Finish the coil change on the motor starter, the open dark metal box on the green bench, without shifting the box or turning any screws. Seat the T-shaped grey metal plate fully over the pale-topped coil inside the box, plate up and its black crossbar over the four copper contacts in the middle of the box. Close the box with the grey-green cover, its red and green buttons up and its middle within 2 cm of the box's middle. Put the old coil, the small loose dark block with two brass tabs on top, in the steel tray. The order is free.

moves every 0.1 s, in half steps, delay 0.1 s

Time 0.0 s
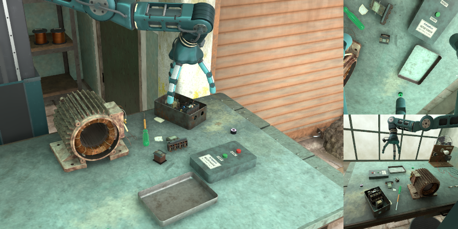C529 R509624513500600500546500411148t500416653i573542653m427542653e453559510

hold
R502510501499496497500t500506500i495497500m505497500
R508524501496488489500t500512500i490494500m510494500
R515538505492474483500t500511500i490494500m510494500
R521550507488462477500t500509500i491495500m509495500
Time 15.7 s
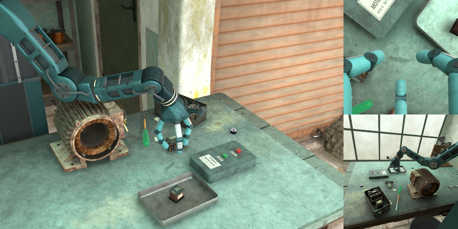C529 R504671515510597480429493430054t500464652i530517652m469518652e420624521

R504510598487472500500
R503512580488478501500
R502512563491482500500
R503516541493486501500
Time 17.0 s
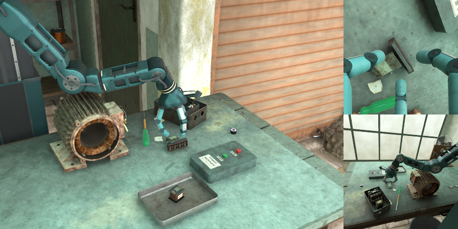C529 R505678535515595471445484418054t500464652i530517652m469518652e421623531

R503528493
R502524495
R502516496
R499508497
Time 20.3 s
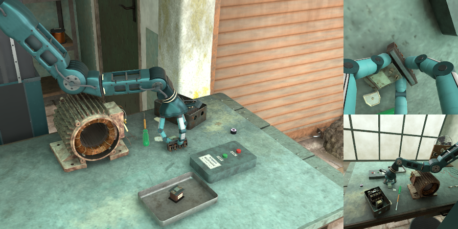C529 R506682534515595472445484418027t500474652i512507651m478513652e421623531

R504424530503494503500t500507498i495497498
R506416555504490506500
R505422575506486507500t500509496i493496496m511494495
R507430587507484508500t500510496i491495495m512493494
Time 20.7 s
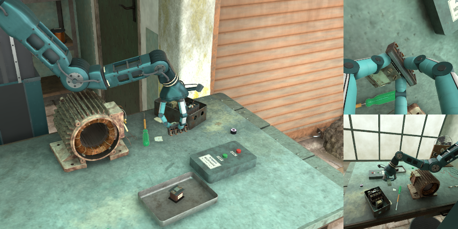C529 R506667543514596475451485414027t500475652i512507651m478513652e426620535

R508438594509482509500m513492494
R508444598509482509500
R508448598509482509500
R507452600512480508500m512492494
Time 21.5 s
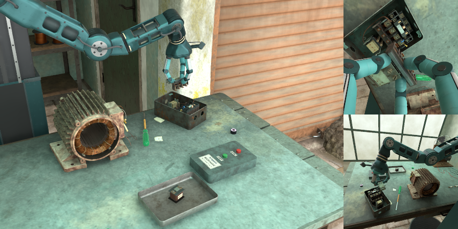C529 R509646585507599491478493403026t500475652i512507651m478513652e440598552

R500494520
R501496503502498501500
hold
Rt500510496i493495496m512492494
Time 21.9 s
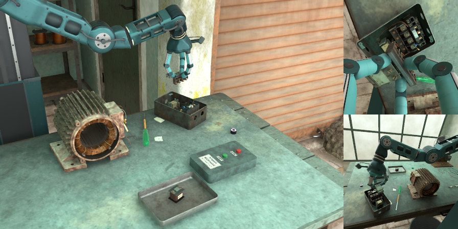C529 R510645589507599493480494402026t500475652i512507651m478513652e441596553

Rm512491494
R498504499m512491494
R498514499m512491495e498518499
R498530499m512491495e500534500
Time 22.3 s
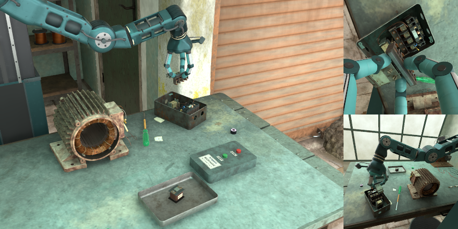C529 R510646589507600493480494402026t500475652i512507651m478513652e441598553

R500542500m512491494e500544500
R500550500i493496497m512491494e498546499
R500552500m512491494e498546499
R499544502m512491494e500544500
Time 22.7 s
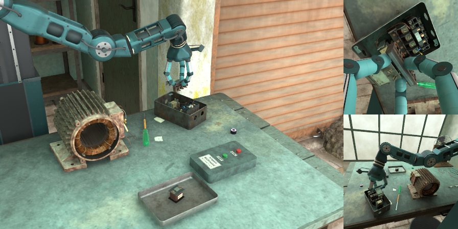C529 R510656589507600493480494402026t500475652i512507651m478513652e441608553

R500542500m512491494e500544500
R498540499m512491494e500544500
R498534499m512491494e500542500
R500520500m512491494e502532501
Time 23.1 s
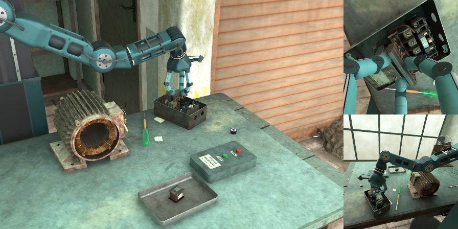C529 R509666589507600493480494402026t500475652i512507651m478513652e441618553

Rm512490494e500512500
Rm512490494
Rm512490494
Rm512490494
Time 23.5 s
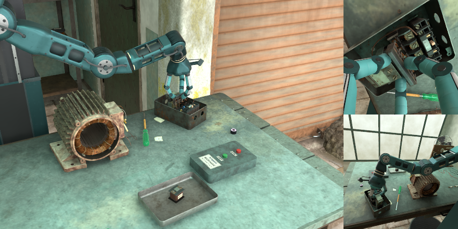C529 R510667589507600493480495402026t500475652i512507651m478513652e441619553

Ri494496497m512490494
R501496498501500503500i494496497m512490494
R502492496506500507500t500511495i494496497m512490493
R503490497510500511500i494496497m512490493
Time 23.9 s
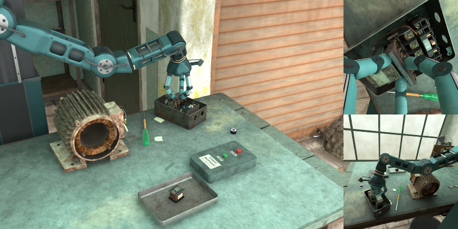C529 R510667589503600496481496402026t500475652i512507651m478513652e442618552

R502496495512500512500i494496497m512490493
R502500495510500511500i494496497m512490494
R502506496507500508500i494496497m512490494
R501506498i494496497m512490494
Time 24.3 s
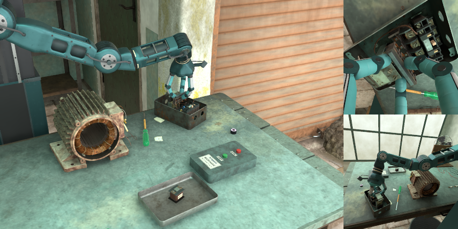C529 R510668588496600502481501402026t500475652i512507651m478513652e446613550

R500502500502500501500i494496497m512490494
Ri494496497m512490494
Ri494496497m512490494
R499500497i494496497m512490494
R499502497i494496497m512490494
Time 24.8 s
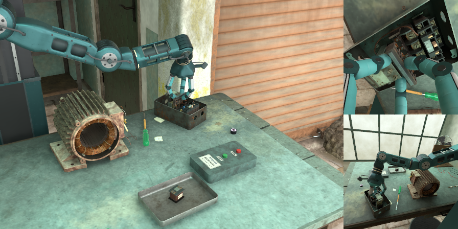C529 R510668588496600503481502402026t500475652i512507651m478513652e446612550

R498506499i494496497m512490494
R497508501i494496497m512489494
R497510501498500499500i494496497m512489494
R499510502i494496497m512489493
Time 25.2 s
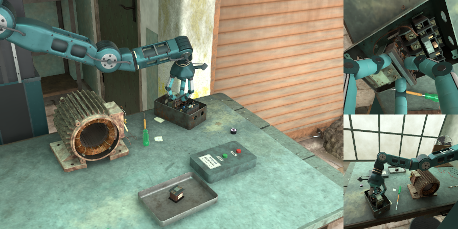C529 R510669588496600502481502402026t500475651i512507651m478513652e445613550

R499510502i494496497m512489493
R500508500i494496497m512489493
R500508500i494496497m512489493
R501508498i494496497m512489493
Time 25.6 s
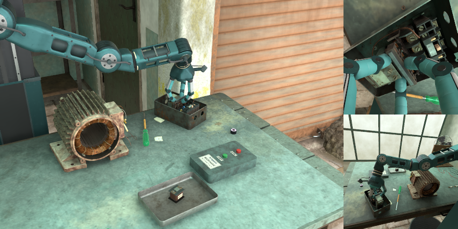C529 R510672589497600502481501402026t500475651i512507651m478513652e446613550

R501508498i494496497m512489493
R502508496i494496497m512489493
R501510498i494496497m512489493
R501510498m512489494
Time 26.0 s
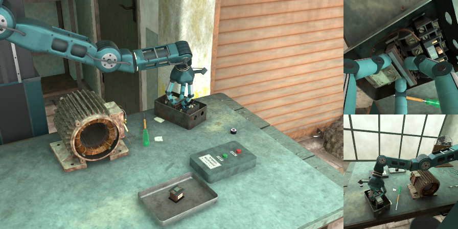C529 R510674588497600502481501402026t500475652i512507651m478513652e446612550

R498510499m512489494
R500498500m512489493
Ri495497498m512489493
Rm512489493
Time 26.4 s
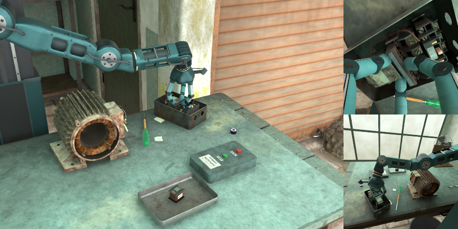C529 R511674588497600502481501402026t500475651i512507651m478513651e446612550

Ri494496498m512489494
Ri494496498m512489494
Rm512489494
R498496499i494496497m512489493
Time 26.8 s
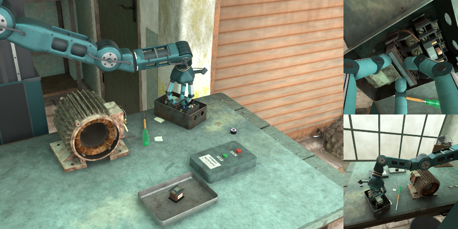C529 R510673588497600502481501402026t500475651i512507651m478513652e446612550

R496488500501500498500m512489493
R496486500i494496497m512489493
R496490500m512489493
Rm512489493
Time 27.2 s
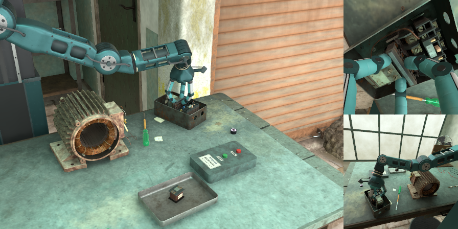C529 R510672588498600502481501402026t500475651i512507652m478513651e445615550

Rm512489493
Rm512489493
R502500501m512489493
R500504500m512489493
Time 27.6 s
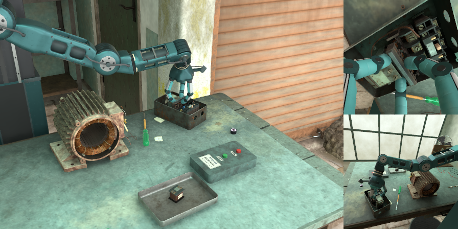C529 R510672588498600502481501402026t500475651i512507652m478513651e445615550

R500506500m512489493
R499510497m511489493
R502508496m511489493
R502510496m511489493
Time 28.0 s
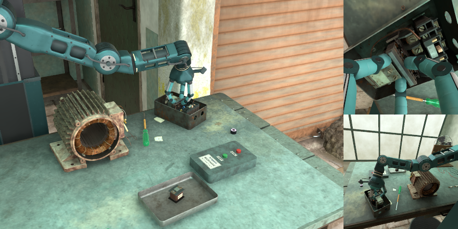C529 R510674588498600502481502402026t500475651i512507651m478513651e445614550

R501512498i495497498m512488494
R500500500m512488494
Rm511488494
Rm512488493
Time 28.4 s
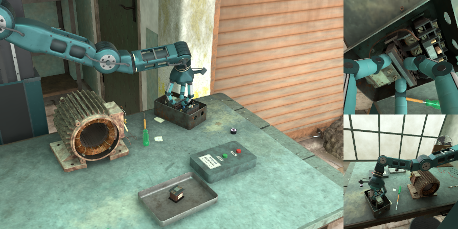C529 R510674588498600502481501402026t500475651i512507651m478513651e445614550

Rm512488493
Rt500511495m512488494
Rm512488494
Rm512488494
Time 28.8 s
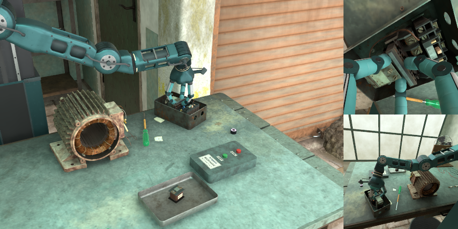C529 R510674588498600502481501402026t500475651i512507651m478513652e445614550

R500494500m512488493
R498486504503502497500m512488493
R498484504m512488493
Rm512488493
